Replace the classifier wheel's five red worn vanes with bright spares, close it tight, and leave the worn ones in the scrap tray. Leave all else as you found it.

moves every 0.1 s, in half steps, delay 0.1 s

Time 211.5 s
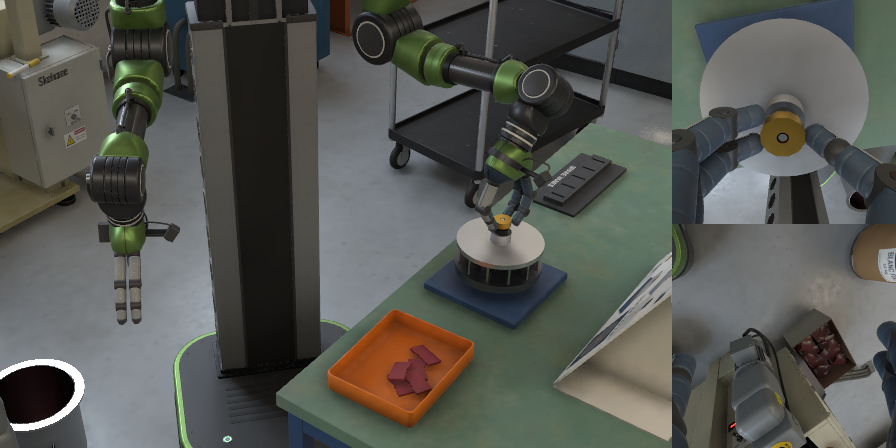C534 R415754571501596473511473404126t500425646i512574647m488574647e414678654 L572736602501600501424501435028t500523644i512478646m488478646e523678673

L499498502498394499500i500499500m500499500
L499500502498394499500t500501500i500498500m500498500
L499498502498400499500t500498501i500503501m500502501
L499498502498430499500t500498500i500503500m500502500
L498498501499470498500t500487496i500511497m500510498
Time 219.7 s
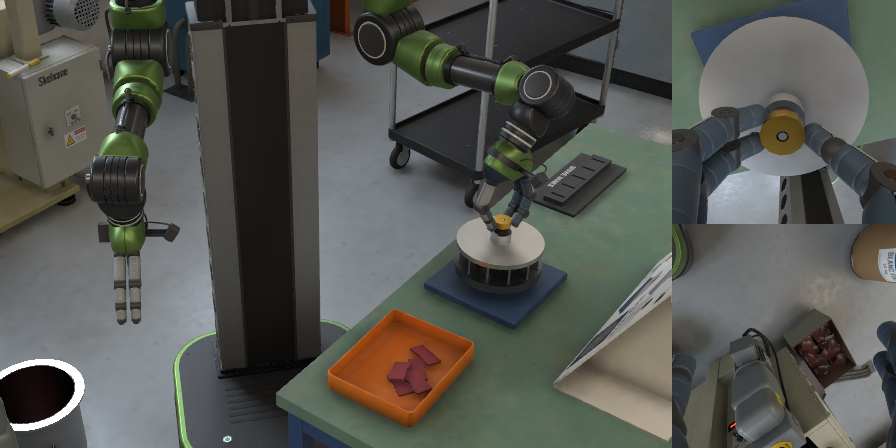C534 R415754571501596473511473404126t500425646i512574647m488574647e414678654 L572736602500600500409500458025t500522646i512480647m488479647e526678670

L499498502500512500500t500498499i500501500
hold
hold
Lt500503500i500495500m500497500
L499498502500494500500m500496500
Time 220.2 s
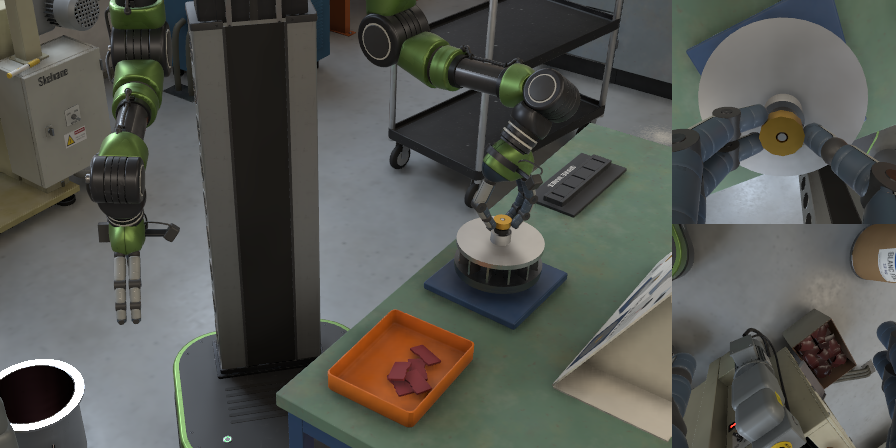C534 R415754571501596473511473404126t500425646i512574647m488574647e414678654 L572736602501600500407500463026t500522645i512480647m488479647e527678670

L499498502500464500500t500504500i500495500m500496500
L499498502500430500500
L499498502500406500500i500499500
L499498502498396499500
L500498500498394499500
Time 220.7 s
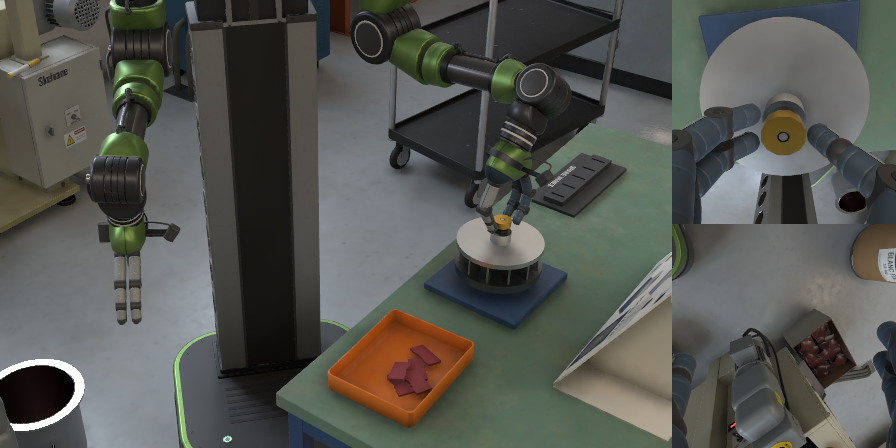C534 R415754571501596473511473404126t500425646i512574647m488574647e414678654 L572736602500600501429501429034t500526645i512475647m488475647e523678673

L499498502498394499500
L500498500498394499500
L499500502498400499500t500496500i500504500m500504500
L500500500499430498500i500505500m500505500
L500498500499470498500t500496500m500505500
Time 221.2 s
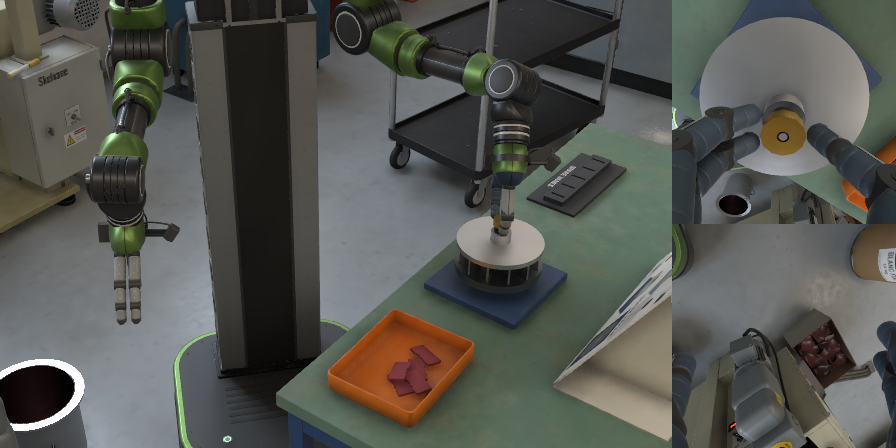C534 R415754571501596473511473404126t500425646i512574647m488574647e414678654 L573736602500600501499501400031t500524645i512476647m488476647e515678682

L498498501499524498500t500493498i500506498m500506498
L498498501500568500500t500484494i500512496m500512496
L499500502500594500500t500484494i500513496m500512496
L499498502500604500500t500486495m500510497
L499498502500606500500
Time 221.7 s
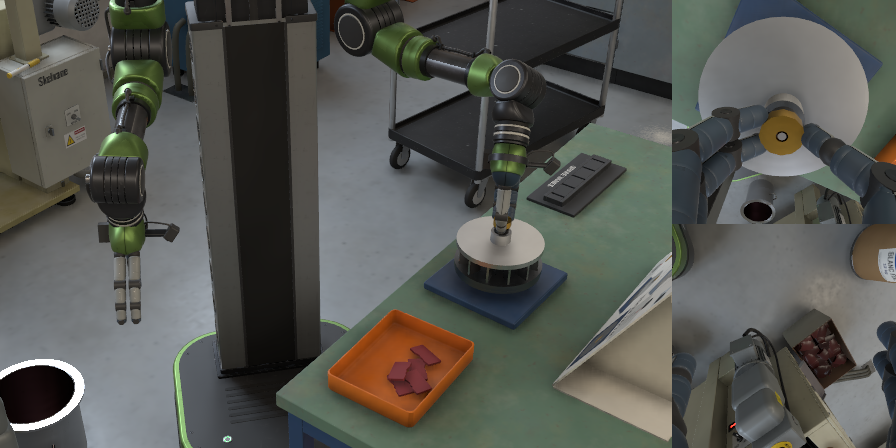C534 R415754571501596473511473404126t500425646i512574647m488574647e414678654 L572736602501600501469501405022t500520644i512480646m488482646e516678681

L499498502499608502500t500488496i500510497m500508498
L499498502499608502500t500489497
L499498502499602502500t500490497i500509497m500507498
L499498502501572502500
Lt500491497i500508498m500506498
